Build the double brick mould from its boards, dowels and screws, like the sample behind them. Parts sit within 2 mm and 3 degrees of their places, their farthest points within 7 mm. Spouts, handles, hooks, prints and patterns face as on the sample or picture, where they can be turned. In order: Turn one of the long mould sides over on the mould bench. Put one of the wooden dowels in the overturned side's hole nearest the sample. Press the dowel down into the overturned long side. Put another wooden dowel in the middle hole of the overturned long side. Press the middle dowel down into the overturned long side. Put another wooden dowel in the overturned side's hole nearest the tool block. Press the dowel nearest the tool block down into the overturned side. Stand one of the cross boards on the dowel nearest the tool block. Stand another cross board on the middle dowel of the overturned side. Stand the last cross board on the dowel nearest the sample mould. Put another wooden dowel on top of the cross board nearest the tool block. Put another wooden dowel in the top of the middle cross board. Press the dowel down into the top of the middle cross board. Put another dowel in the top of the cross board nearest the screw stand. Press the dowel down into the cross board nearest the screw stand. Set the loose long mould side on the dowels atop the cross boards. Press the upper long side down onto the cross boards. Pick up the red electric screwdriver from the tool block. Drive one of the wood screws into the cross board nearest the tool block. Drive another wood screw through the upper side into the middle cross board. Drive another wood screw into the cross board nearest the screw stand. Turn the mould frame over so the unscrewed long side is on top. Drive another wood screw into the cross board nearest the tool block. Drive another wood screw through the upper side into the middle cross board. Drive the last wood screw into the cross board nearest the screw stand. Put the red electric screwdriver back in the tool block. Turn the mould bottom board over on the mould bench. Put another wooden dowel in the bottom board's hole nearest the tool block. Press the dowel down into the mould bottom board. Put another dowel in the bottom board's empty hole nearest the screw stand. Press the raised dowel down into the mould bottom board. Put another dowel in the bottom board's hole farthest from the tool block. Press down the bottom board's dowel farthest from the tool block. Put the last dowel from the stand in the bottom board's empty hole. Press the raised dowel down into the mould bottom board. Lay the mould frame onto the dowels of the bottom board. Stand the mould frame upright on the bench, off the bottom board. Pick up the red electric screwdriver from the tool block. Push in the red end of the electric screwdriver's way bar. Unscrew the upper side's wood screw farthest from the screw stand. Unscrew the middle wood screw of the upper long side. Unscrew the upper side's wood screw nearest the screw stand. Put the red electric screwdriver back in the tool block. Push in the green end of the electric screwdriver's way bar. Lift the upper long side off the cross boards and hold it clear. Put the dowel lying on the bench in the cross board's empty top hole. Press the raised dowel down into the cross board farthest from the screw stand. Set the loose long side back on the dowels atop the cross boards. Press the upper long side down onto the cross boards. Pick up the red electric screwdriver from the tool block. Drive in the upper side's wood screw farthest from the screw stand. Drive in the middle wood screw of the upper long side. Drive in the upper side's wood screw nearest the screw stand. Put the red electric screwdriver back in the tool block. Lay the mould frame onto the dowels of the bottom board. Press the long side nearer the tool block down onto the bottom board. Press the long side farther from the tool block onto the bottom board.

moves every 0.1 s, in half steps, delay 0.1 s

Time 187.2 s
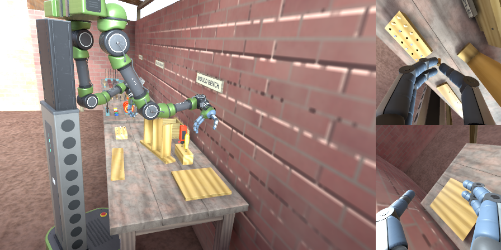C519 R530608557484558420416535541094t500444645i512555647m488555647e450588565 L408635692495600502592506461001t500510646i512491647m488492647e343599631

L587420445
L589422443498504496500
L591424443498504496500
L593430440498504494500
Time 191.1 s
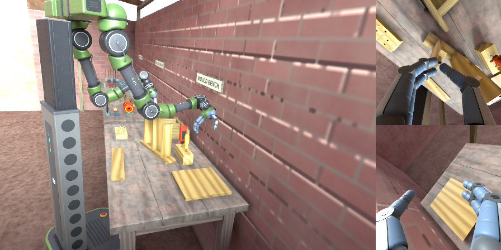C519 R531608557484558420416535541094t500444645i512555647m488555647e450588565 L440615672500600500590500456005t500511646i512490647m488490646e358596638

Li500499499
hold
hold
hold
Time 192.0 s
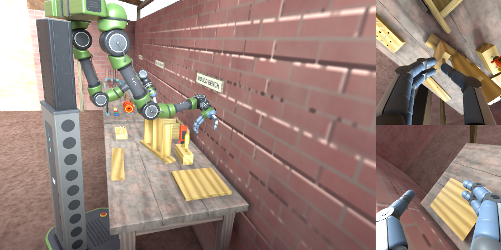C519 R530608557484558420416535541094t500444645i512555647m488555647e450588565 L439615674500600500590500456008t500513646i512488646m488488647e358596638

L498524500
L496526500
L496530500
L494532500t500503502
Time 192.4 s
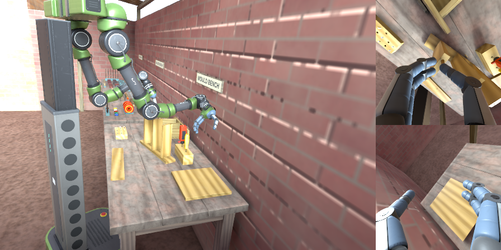C519 R530608557484558420416535541094t500444645i512555647m488555647e450588565 L439617674501600500590499456006t500511644i512488646m488488647e357596638

L494536500t500504502
L492540500t500505503
L492542500t500506503
Lt500507504
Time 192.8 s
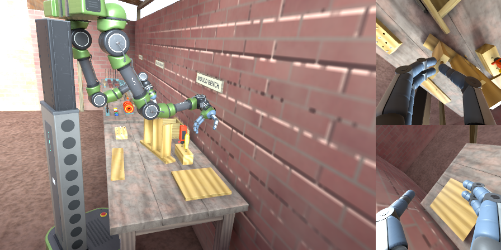C519 R530608557484558420416535541094t500444645i512555647m488555647e450588565 L440620674502600500590498456004t500509643i512488646m488488647e357597637

Lt500509505
L490520503t500510506
L490504503t500511506
L490484503t500511506
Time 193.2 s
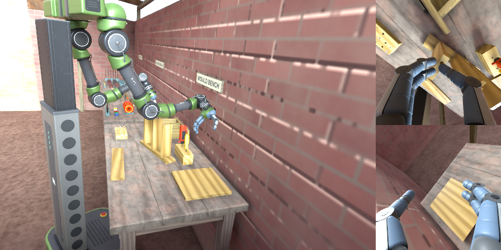C519 R530608557484558420416535541094t500444645i512555647m488555647e450588565 L440620674502600500590498456005t500510643i512488646m488488647e356597637

L494468500t500510505
L498468500t500508503
L498476498t500498499
Lt500494497
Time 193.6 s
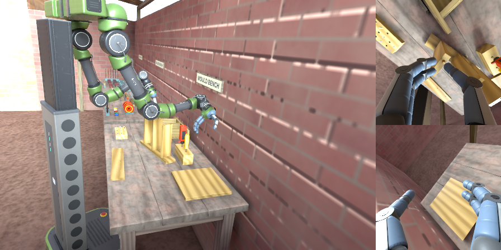C519 R531608557484558420416535541094t500444645i512555647m488555647e450588565 L439616674500600500590500456015t500520649i512488646m488488647e358596638

hold
Lt500496498
R490502501502500498500t500501500 L498498500
R454514501514498491500t500507500i500496500m500496500 L498488500
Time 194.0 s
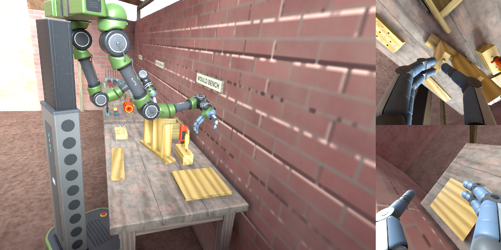C519 R530608557484558420416535541094t500444645i512555647m488555647e450588565 L439615674500600500590500456009t500514646i512488646m488488647e358596638

R410528501525498485500t500502500i500498500m500498500 L498478498
R376538501535498480500t500509501i500494501m500493501 L496478498
R364540504539500478500t500498500i500499500m500501500
R364542510541502480500t500498500i500501500m500501500
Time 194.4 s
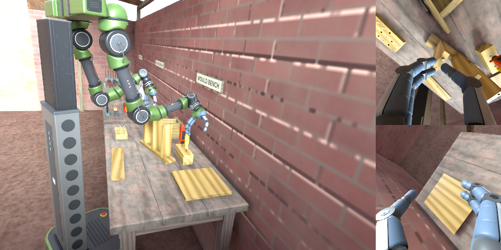C519 R516613558492570429418536545085t500449646i512552647m488551647e438594559 L439612674500600500590500456009t500514646i512488646m488488647e359596639

R371546514543504479500
R377548517543506481500i500501500
R381548521543508483500
R385546523545510485500
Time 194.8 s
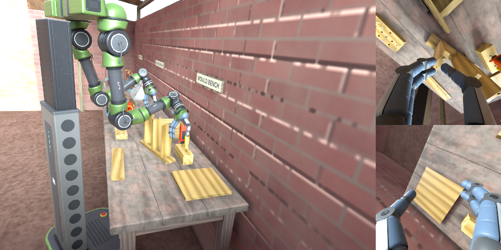C519 R494621561501586450424533556089t500446645i512553647m488552647e417599547 L439612674500600500590500456009t500514646i512488646m488488647e359596639

R387544525545512485500
R391542526545514487500
R397542528543516489500
R403542528544518491500
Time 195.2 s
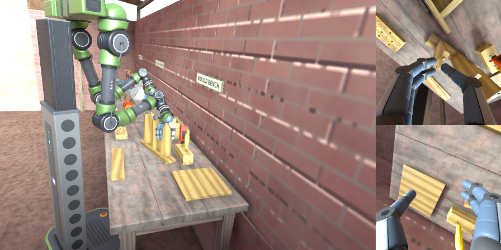C519 R475629566507596474431523568090t500446645i512553647m488553647e402599533 L439612674500600500590500456009t500514646i512488646m488488647e359596639

R408540529544520493500
R412538529544522495500
R416538529542524498500
R422536529542526500500
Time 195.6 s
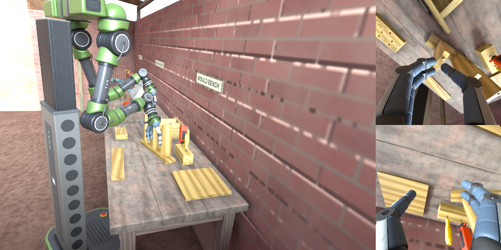C519 R459636572510600499440507580090t500446645i512553647m488553647e394595518 L439612674500600500590500456009t500514646i512488646m488488647e359596639

R426536528540528502500
R432534528538530504500
R435534526536532504500
R441532523534534506500
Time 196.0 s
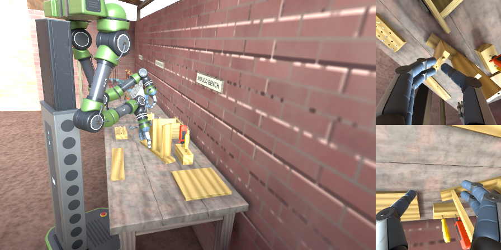C519 R446643577511597520455487588090t500446645i512553647m488553647e393590506 L439612674500600500590500456009t500514646i512488646m488488647e359596639

R445532521535536508500
R449530519533538510500
R453530519529538510500
R457530517525538513500
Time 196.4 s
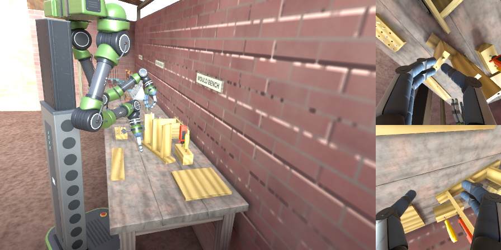C519 R437648582513592537475467591090t500446645i512553647m488553647e394587498 L439612674500600500590500456009t500514646i512488646m488488647e359596639

R461532514523540515500
R463532512521540517500
R467532510519542517500
R469532510515542517500
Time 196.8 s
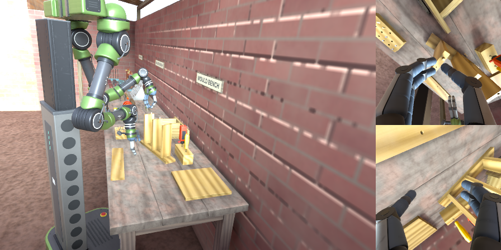C519 R431654585516588545501454589090t500446645i512553647m488553647e397585494 L439612674500600500590500456009t500514646i512488646m488488647e359596639

R470532508513542517500
R472532508509542519500
R474530506505542520500
R474530506503544522500
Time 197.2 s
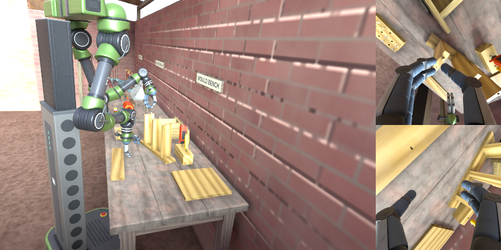C519 R426659586519586547528449581090t500446645i512553647m488553647e399585493 L439612674500600500590500456009t500514646i512488646m488488647e359596639

R474530506501544522500
R472532504497542522500
R472530504495542522500
R470528504491540523500
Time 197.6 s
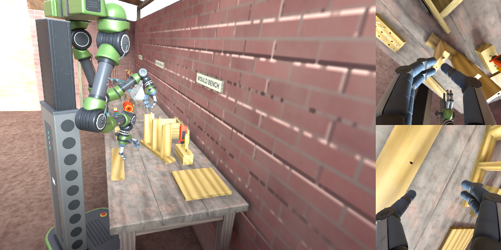C519 R422665587519589542555455570090t500446645i512553647m488553647e400586495 L439612674500600500590500456009t500514646i512488646m488488647e359596639

R470528504489540523500
R466526504485540523500
R464522504483540523500
R462518502481538521500
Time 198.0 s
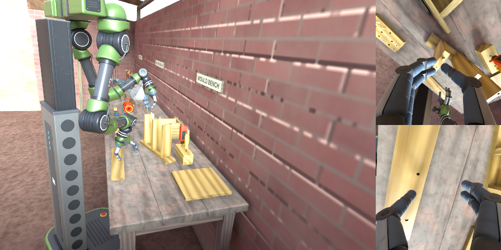C519 R416670588516594531576468557090t500446645i512553647m488553647e401589499 L439612674500600500590500456009t500514646i512488646m488488647e359596639

R460516504479536521500
R456514505477536521500
R454510509475536521500
R450504509473534520500
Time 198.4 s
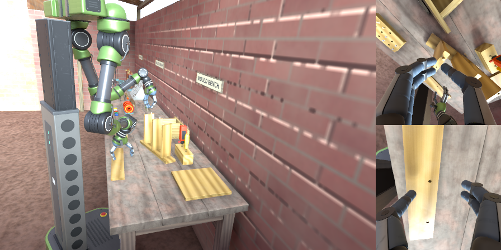C519 R409673588509598516590485540090t500446645i512553647m488553647e404591505 L439612674500600500590500456009t500514646i512488646m488488647e359596639

R450500509473530520500
R464498508481520513500
R480498503
hold
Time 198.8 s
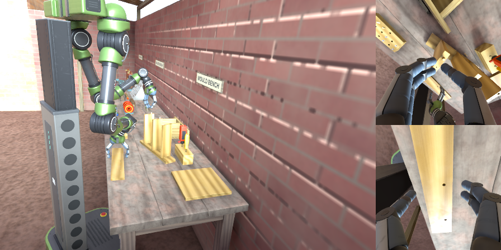C519 R402673590501600501596499526090t500446645i512553647m488553647e408594511 L439612674500600500590500456009t500514646i512488646m488488647e359596639

hold
R498500498500500500500
hold
hold
R500526500
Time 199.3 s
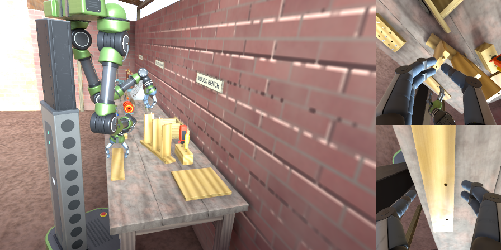C519 R401673590500600500597500526090t500446645i512553647m488553647e408594512 L439612674500600500590500456009t500514646i512488646m488488647e359596639

R500550500
R500558500
R500550500
R500530500
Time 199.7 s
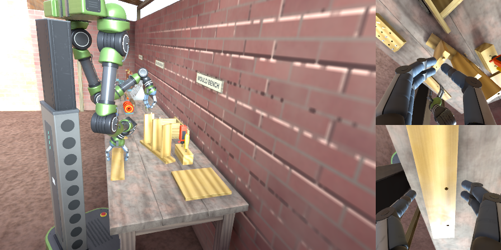C519 R401681590500600500597500526090t500446645i512553647m488553647e408595514 L439612674500600500590500456009t500514646i512488646m488488647e359596639

hold
hold
hold
Rt500504500i500497500m500496500
Rt500505500i500496500
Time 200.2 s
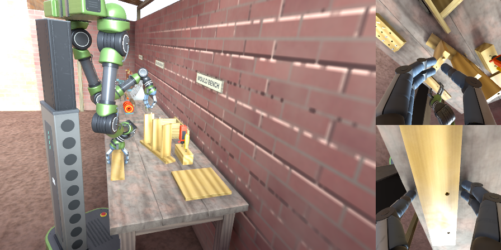C519 R402684590500600500597500526089t500446645i512553647m488553647e408596515 L439612674500600500590500456009t500514646i512488646m488488647e359596639

Rt500505500i500496500m500496500
Rt500505500i500496500m500495500
Rt500505500i500496500m500495500
Rt500505500i500496500m500495500
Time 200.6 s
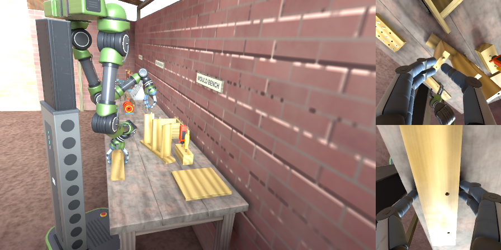C519 R402684590500600500597500526079t500452645i512548647m488547647e408596515 L439612674500600500590500456009t500514646i512488646m488488647e359596639

Rt500505500i500496500m500495500
Rt500505500i500495500m500495500
Rt500499500i500495500m500500499
Rt500501500i500499500m500499500
Rt500515498i500490499m500489499
Rt500530494i500480497m500478497
Rt500539489i500471495m500470495
Rt500537490
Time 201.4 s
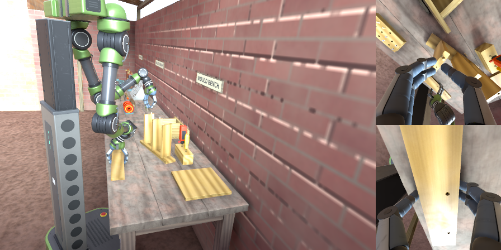C519 R402684590500600500597500526069t500458645i512544647m488544646e408596515 L439612674500600500590500456009t500514646i512488646m488488647e359596639

Rt500537489i500469494m500468494
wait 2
R498478500 L487480517500496500500
R498454500 L476460535500490500500
R496432500506494500500 L467444550500486500500
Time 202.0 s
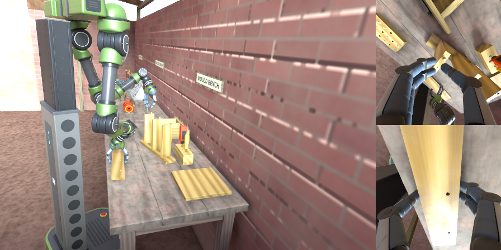C519 R402681590500600500597500526068t500458645i512544647m488544646e408595514 L437609677500600500591500458009t500514646i512488646m488488647e360596640

R492424500512488497500 L465442552500484500500
R488434503520478495500 L463442552500484500500
R486450505526470494500 L463442552500482500500
R486462507530466492500 L465442552500482500500
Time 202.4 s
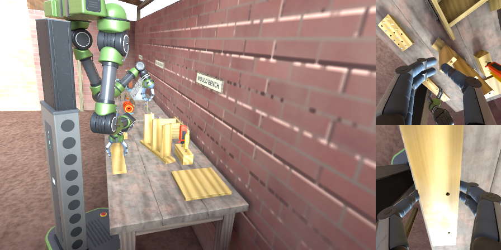C519 R400671591502600508594496534068t500458644i512544647m488544646e409594509 L432601685500600499594499466009t500514646i512488646m488488647e361594644

R486468507530464492500 L467444550502484500500
R486468507530464492500 L476462535
R488470507529464490500 L487480517
R488470507527464490500 L494494504500498502500
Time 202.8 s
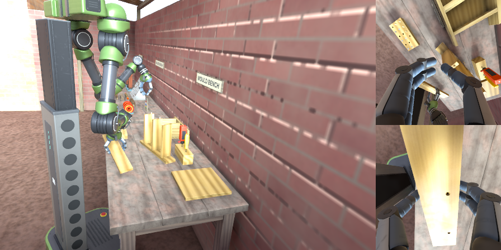C519 R398665593502596526584484551068t500458644i512544647m488544646e411591503 L427593693501600500597499474009t500514646i512488646m488488647e363592650

R488470507527462490500
R490470507525462490500
R492470508525462490500
R495470510525462489500
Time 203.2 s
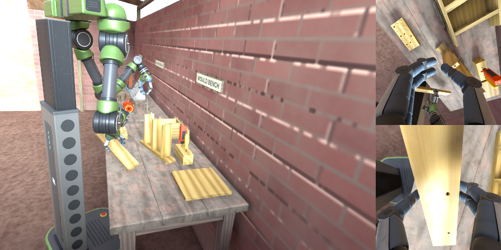C519 R397660594500591542569470565068t500458644i512544647m488544646e415589498 L427592693500600500597500475009t500514646i512488646m488488647e364592651

R494472508525462489500
R494472508523460489500
R496472508523460489500
R499470510523460487500
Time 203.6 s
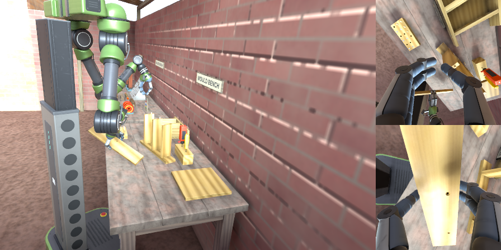C519 R396655597494584554550455574068t500458644i512544647m488544646e417587495 L427592693500600500597500475009t500514646i512488646m488488647e364592651

R499470510521460487500
R499470510521460485500
R501472510519460485500
R503472510519460485500
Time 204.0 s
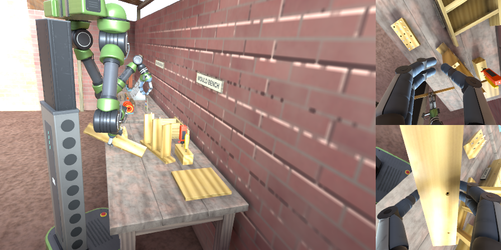C519 R396650599485576563524441577068t500458644i512544647m488543646e417585492 L427592693500600500597500475009t500514646i512488646m488488647e364592651

R503470512517460485500
R503470512517460485500
R505472512517460483500
R507472514515460483500
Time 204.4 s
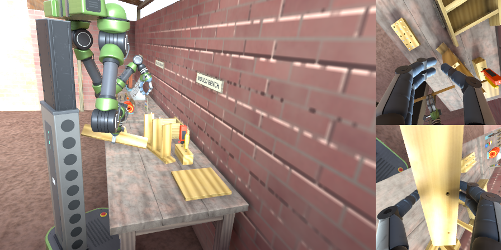C519 R396645601476571566500432573068t500458644i512544647m488543646e415585492 L427592693500600500597500475009t500514646i512488646m488488647e364592651

R507472514515458481500
R509470514513458481500
R509470514513458481500
R511472513513460481500
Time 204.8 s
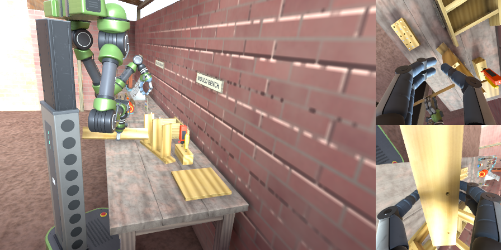C519 R398640604467569565474427564068t500458644i512544647m488543646e412586493 L427592693500600500597500475009t500514646i512488646m488488647e364592651

R511472515511460481500
R513472515511460479500
R515470515509458479500
R515472515509458477500
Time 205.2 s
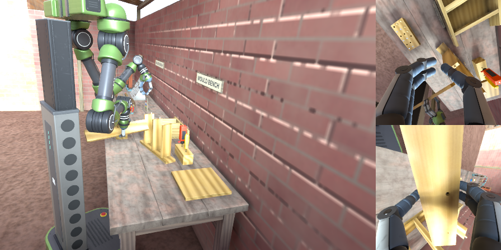C519 R400636606460569561454428552068t500458644i512544647m488543646e410587495 L427592693500600500597500475009t500514646i512488646m488488647e364592651

R515470517507458478500
R517470517507460478500
R517470517505460478500
R519472517505460476500
